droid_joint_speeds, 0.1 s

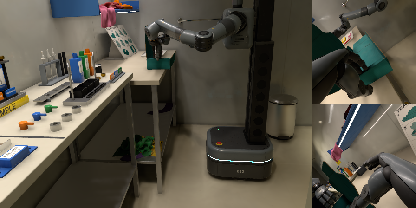R joints 31 29 16 73 107 -79 9, 646 -241 950, -19 98 -10, 96 20 19, 96, tips 17 -13 122, 29 105 124, 6 107 124, -18 107 121. L joints 46 60 -34 104 106 -74 -45, 555 142 888, 1 -10 -100, -4 99 -10, 42, tips 16 -18 124, 26 -76 124, 6 -76 124, -15 -76 121. Torso joints 546. Base. Camera 263 1885 1187, 17 -93 -33, -98 -16 -5

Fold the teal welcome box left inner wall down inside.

[0.31, 0.29, -0.18, -0.24, -0.25, -0.36, -0.56, 0.00, 0.000, 0.000, 0.000, 0.000, 0.000, 0.000, 0.000, 0.000, 0.000, 0.000, 0.000, 0.000, -0.06, -0.05, -0.05, -0.07, -0.05, 0.04, -0.09, 0.57, 0.000, 0.000, 0.000, 0.000, 0.000, 0.000, 0.000, 0.000, 0.000, 0.000, 0.000, 0.000, -0.001, 0.000, 0.000, 0.00]
